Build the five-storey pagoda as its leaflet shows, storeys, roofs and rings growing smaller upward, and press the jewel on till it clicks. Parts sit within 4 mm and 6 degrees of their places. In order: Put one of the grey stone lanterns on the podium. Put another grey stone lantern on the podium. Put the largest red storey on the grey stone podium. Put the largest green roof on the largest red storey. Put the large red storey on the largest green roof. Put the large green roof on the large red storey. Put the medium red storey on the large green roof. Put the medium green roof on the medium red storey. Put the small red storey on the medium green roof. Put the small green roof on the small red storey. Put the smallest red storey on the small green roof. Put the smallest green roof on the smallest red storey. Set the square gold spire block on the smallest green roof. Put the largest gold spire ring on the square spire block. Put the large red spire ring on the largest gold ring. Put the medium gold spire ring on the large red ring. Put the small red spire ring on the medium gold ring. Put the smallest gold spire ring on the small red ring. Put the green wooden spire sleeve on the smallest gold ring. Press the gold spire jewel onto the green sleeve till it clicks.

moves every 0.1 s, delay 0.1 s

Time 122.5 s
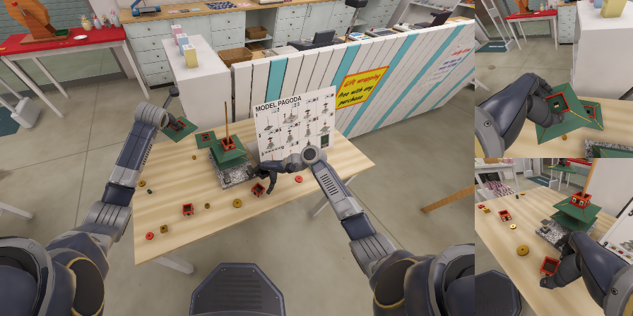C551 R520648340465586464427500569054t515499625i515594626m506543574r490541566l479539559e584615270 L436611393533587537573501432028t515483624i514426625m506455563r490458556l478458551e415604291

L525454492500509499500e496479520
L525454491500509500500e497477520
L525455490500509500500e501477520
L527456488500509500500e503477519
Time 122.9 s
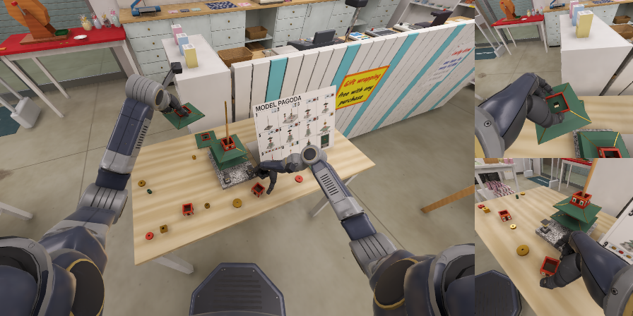C551 R520648340465586464427500569054t515499625i515594626m506543574r490541566l479539559e584615270 L447590390538587532563500423028t515483624i514426625m506455563r490458556l478458551e414594300

L529458486500510500500e505478518
L531461483500509500500e507479517
L534466481500508499500e509480516
L539473483500508499500
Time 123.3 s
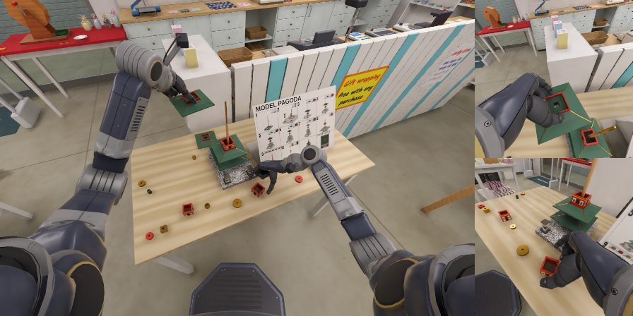C551 R520648340465586464427500569054t515499625i515594626m506543574r490541566l479539559e584615270 L461573383542587526552501415028t515483624i514426625m506455563r490458556l478458551e417585307

L542480486500508500500
L542488494500506500500
L538495501500505500500
L530501504
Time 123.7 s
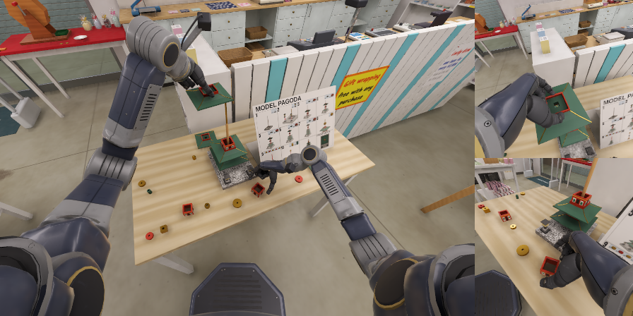C551 R520648340465586464427500569054t515499625i515594626m506543574r490541566l479539559e584615270 L479566379545587522543500410028t515483624i514426625m506455563r490458556l478458551e425580313

L522504505500502500500
L512505503
L504505500e499502499
L500504498
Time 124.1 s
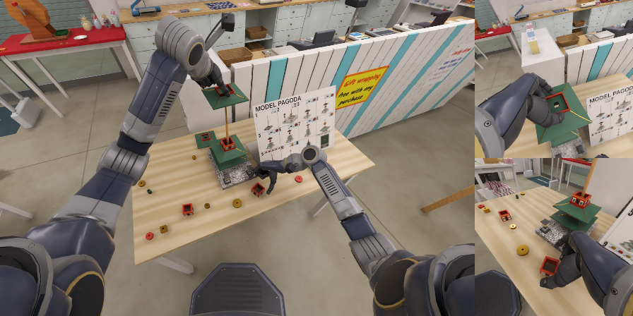C551 R520648340465586464427500569054t515499625i515594626m506543574r490541566l479539559e584615270 L487568381545587520541500409028t515483624i514426625m506455563r490458556l478458551e429579314

hold
hold
hold
R500507499t500507500i500493500 L499503500501501499500
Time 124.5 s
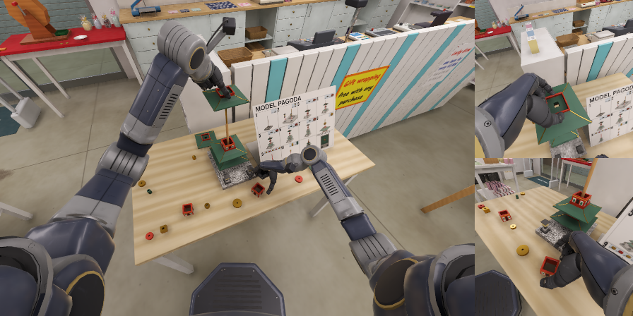C551 R520648340465586464427500569054t515499625i515594626m506543574r490541566l479539559e584615270 L487569381545587520541500409028t515483624i514426625m506455563r490458556l478458551e428580314

R500514498500499499500t500501500i500499500 L499507500501502499500
R499516498t500506500i500494500m500500499r500500499l500500499 L499511499501502499500
R499515499501500500500m500500501r500500501l500500501 L499513499
R499511499t500503500i500497500 L500515499
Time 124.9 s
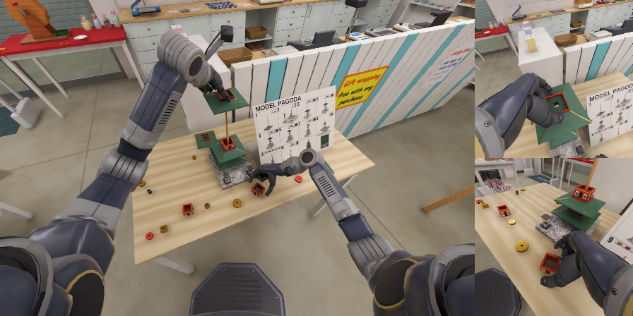C551 R520655340466587463427500568046t515505625i515588626m506543574r490540565l479539559e582616269 L487573381547586520539501408028t515483624i514426625m506455563r490458556l478458551e427584312

R500507499t500503500i500497500m500500501r500500501l500500501 L500519499t500485497r500499500
R500503499t500503500i500497500 L499529499
L499538498e495523485
Rt500503500 L500542498e495524483
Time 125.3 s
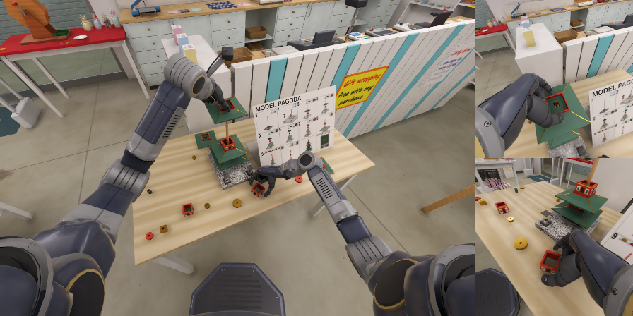C551 R520657340466587464427500568041t515508625i515585626m506543575r490540566l478539560e582617269 L487586381547586520539501408028t514483624i514426625m506455563r490457556l478458551e426592307

Rt500504500i500496500m500500499r500500499l501500499 L500543499e497524481
Rt500501500i500499500r500499500 L500544499
Rt500502500i500497500r500500499 L499543499
Rt500499500i500501500r500500501 L499538498
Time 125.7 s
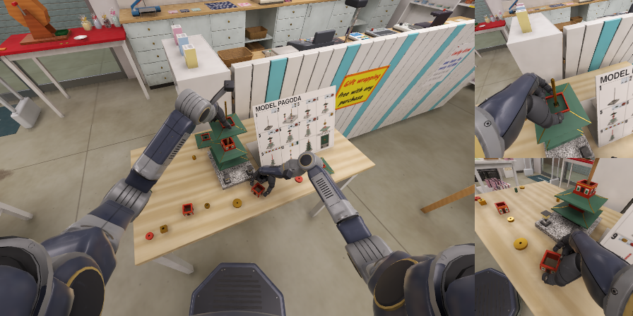C551 R520657340466587464427500568037t515510625i515582626m506543574r490540566l479539559e582617269 L487606381547586520539501408028t514483624i514426625m506455563r490457556l478458551e425603298

L500533498
Ri500502500 L500525499
L500518499e499505494
L499512499
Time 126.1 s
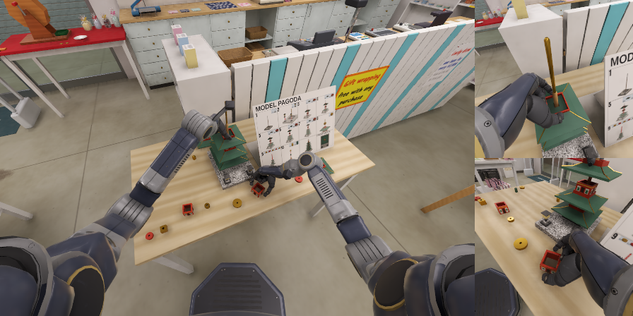C551 R520657340466587464427500568039t515510625i515584626m506543574r490540567l479539559e582617269 L487618381547586520539501408028t514483624i514426625m506455563r490457556l478458551e426608292

L499508499
Rr500500499 L500506499
L500505499
L500504499
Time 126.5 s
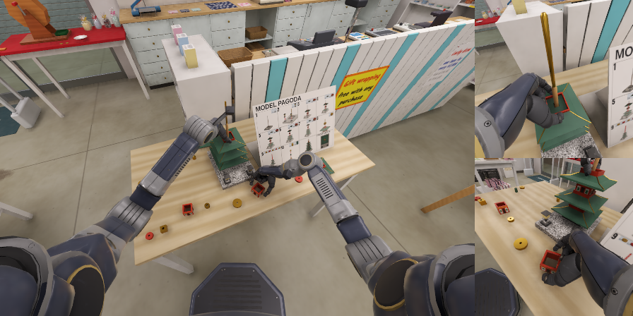C551 R520657340466587464427500568039t515510625i515584626m506543574r490540566l479539559e582617269 L487621381547586520539501408028t514483624i514426625m506455563r490457556l478458551e426609291

L500504499
Rl500500501
hold
hold
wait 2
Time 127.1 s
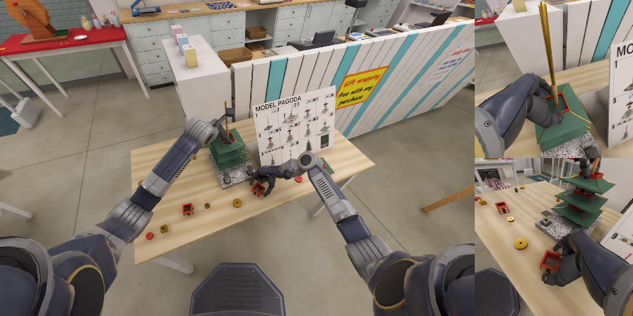C551 R520657340466587464427500568039t515510625i515584626m506543574r490540566l479539560e582617269 L487622381547586520539501408028t514483624i514426625m506455563r490457556l478458551e426610291

R500500500
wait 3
Rt500507500i500493500 Lt500493499i501507499
Rt500511500i500489500 Lt501500500i500501500
Ri500489500 Lt500502500i500498500
Rt500510500i500489500 Lt500503500i500497500
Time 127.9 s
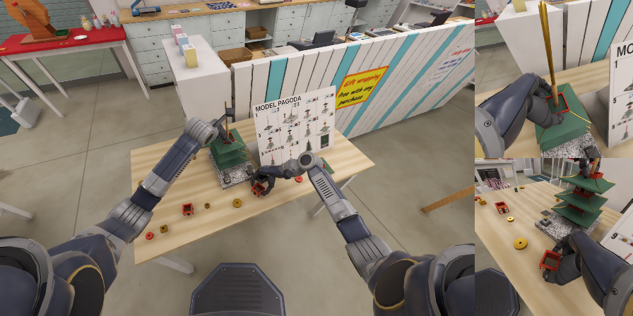C551 R520657340466587464427500568028t515517625i515576626m506543574r490540566l479539560e582617269 L487622381547586520539501408030t514485624i514425625m506455563r490457556l478458551e426610291

Rt500508500i500494500 Lt500503500i500496500
Rt500501499i500496499 Lt500507500i500491500m500501503r500501502l500501501
Rt500506498i501491497m500500499r500500498l500500498 Lt500512500i500485500m500501507r500503503l501503503
Rt501511497i502485496m500500497r500500497l500500497 Lt501510500m500502507r500502506l501502505
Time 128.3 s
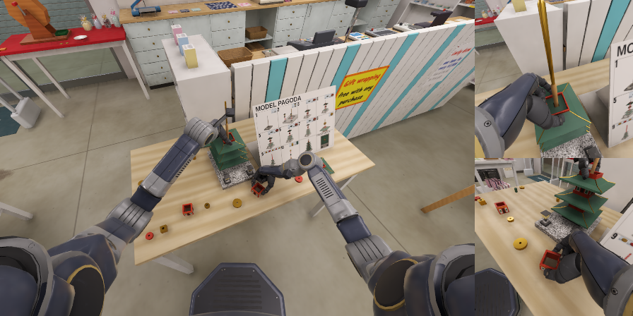C551 R520657340466587464427500568023t515519625i515572625m506543574r490540566l479539560e582617269 L487622381547586520539501408041t514492624i514415625m506456566r490459558l478460552e426610290

Rt501514497l501500497 Li501493500m500501507r500501504
Rt501516497i501486497m500500497r500500497l501501497 Lm500500505r500500503l500500503
Rt501515497m500500497r500500497 Lr500500502l500499503
Rm500500497l500500498 Lr500500502
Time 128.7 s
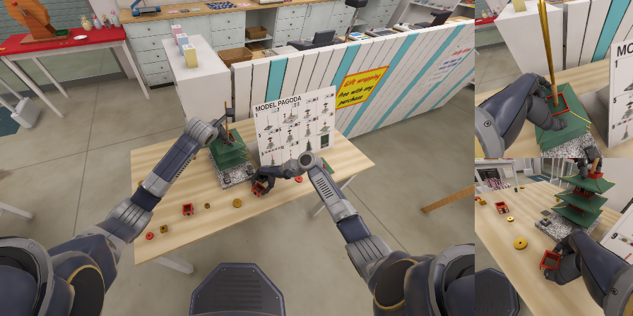C551 R520657340466587464427500568022t515520624i515571625m506543570r490540562l479540556e582617269 L487622381547586520539501408051t515498624i515408625m506457573r490460562l478461557e426610290

R499497499i502486497m500500497r500500497l500500498 L497496498r500500502l500500502
R499493499 L494489496m500500501r500500502
R499486500m500500497r500501497l500501498 L489483497r500500502l500500501
R499477501 L483479500r500500502l501500501
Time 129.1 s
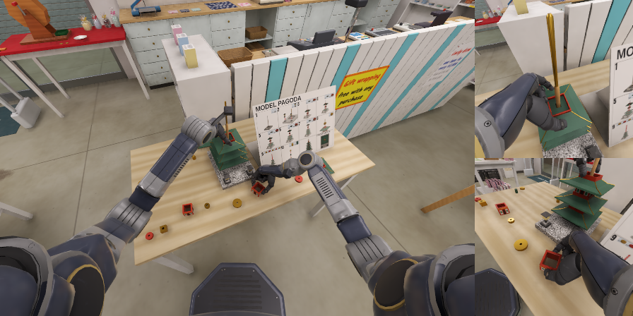C551 R520654340466587464427500568022t515520624i515571625m506543567r491540559l479540554e582616269 L485618381547586520539501408051t515498624i515408625m506457574r490460565l478461559e425609291

R496467504e509490514 L477482509
R493458508m500501498r499501498l500501498e510485521 L473490521
R491453511e508482525 L471501532500501500500
R489451512500501500500e506481528 L472511539500502500500
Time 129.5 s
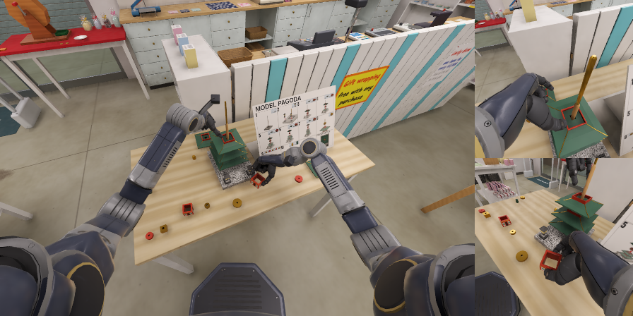C551 R518637344466587464427500568022t515520624i515571625m506544564r490541556l478541551e586611277 L473614389547586520538501408051t515498624i515408625m506457574r490460566l479461559e421605294

R489450513500503500500m500501499r500502499e505480528 L474520541500502500500
R489450513500505500500e503479527 L477526540500502500500
R488450514500506501500e501477527 L479532535500503501500
R488451515500507501500e500476527 L480538529
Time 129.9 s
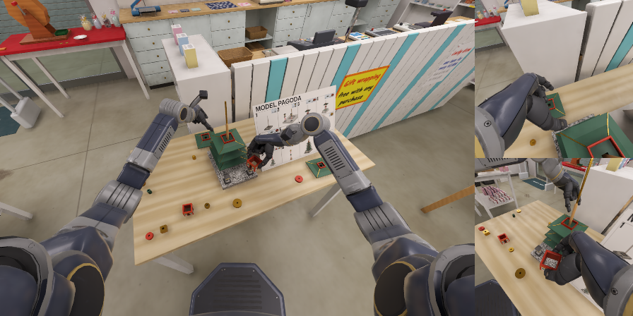C551 R512615350464587466431500573023t515520624i515571625m506545563r490543556l478541551e588601289 L463625407547587517534499406051t515498624i515408625m506457574r490460566l479461559e421598300

R488452515500508500500e498474527 L482540522501502500500
R487452516500509500500e496473526 L484539515
R485453518500509501500e493471526 L487534509501501501500
R484454519500509501500 L492528505
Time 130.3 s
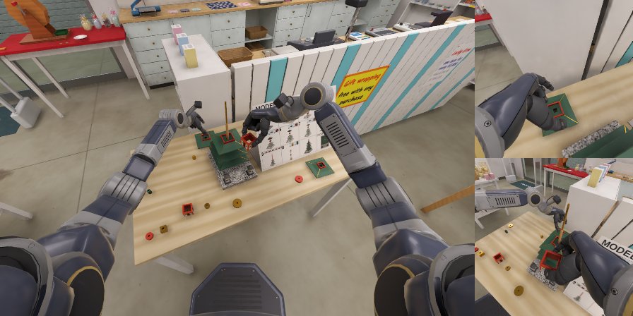C551 R506594358460587471441500581023t515520624i515571625m506545563r490543556l478541551e586589300 L456642415548587516531500405051t515498624i515408625m506457574r490460566l479461559e425596303

R483455520500509500500 L496521502500500500500
R481458523500509500500 L499514499
R480463525500508500500 L500507499
R480469525501507500500
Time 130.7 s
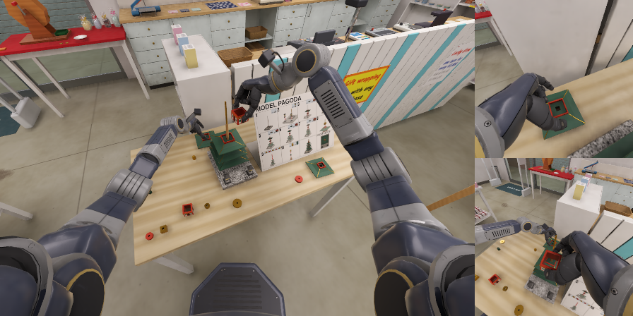C551 R498576369457587476452501588023t515520624i515571625m506545563r490543556l478541551e579575311 L455649416548586515531500405051t515498624i515408625m506457574r490460566l479461559e428596305

R481476523501505501500
R484483520501504501500
R487491517501503500500e485484508
R489497514500503500500
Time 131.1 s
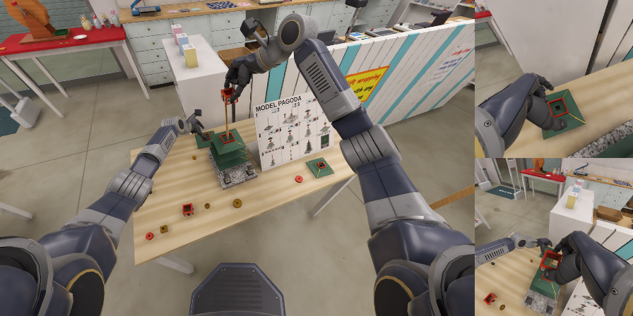C551 R491568379455587479458500591023t515520624i515571625m506545563r490543556l478541551e570565316 L455649416548587516531500405051t515498624i515408625m506457574r490460566l479461559e428596305

R493504509
R497514503
R500523500
R501528498
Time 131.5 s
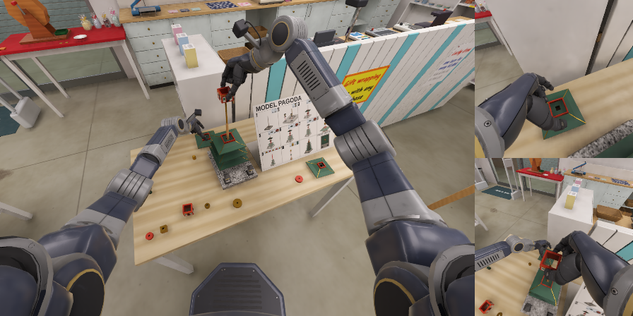C551 R488574381455587479459501591023t515520624i515571625m506545563r490543556l478541551e568568316 L455649416548587516531500405051t515498624i515408625m506457574r490460566l479461559e428596305

R501533498
R501539499e504521493
R500542499
R500542499
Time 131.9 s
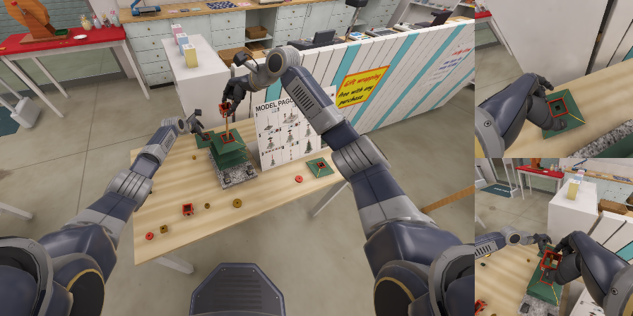C551 R488591381454587479459500591023t515520624i515571625m506545563r490543556l478541551e570577313 L455648416548587515531500405051t515498624i515408625m506457574r490460566l479461559e428596305

R501541498
R501539498
R500534499
R500528499
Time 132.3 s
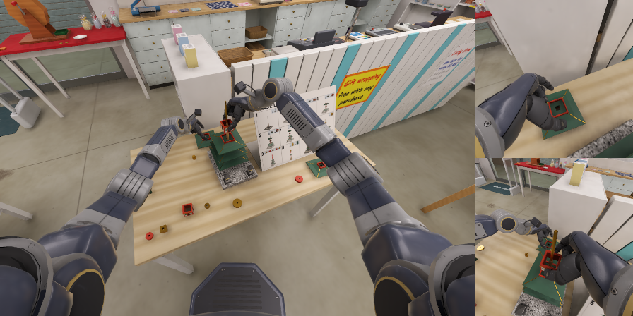C551 R488608381454587479459500591023t515520624i515571625m506545563r490543556l478541551e570587309 L455648416548587516531500405051t515498624i515408625m506457574r490460566l479461559e428596305

R500520499e499507496
R501513499e500503498
R501507498
hold
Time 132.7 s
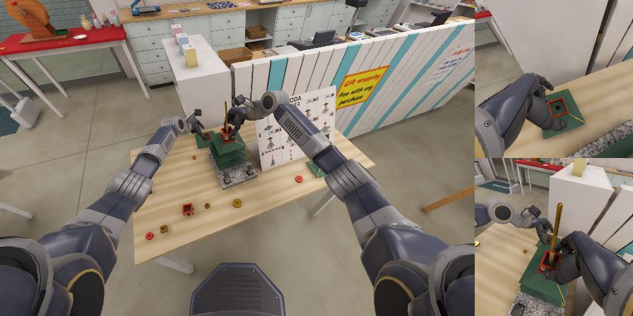C551 R488615381454587479459500591023t515520624i515571625m506545563r490543556l478541551e570589307 L455649416548587516531500405051t515498624i515408625m506457574r490460566l479461559e428596305

R500499499
hold
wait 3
L501498497
hold
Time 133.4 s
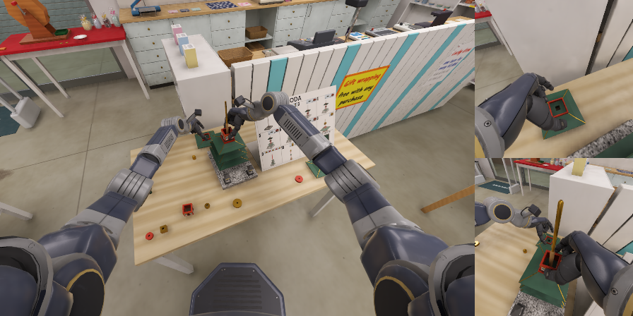C551 R488615381454587479459500591023t515520624i515571625m506545563r490543556l478541551e570589307 L455648415548587516531500405051t515498624i515408625m506457574r490460566l479461559e428596304

hold
hold
R501501498500501506500 L500505499t500493500i500505500
R502502498500502511500 L501510499
R502503499500501508500 L502512499501500501500i500505500
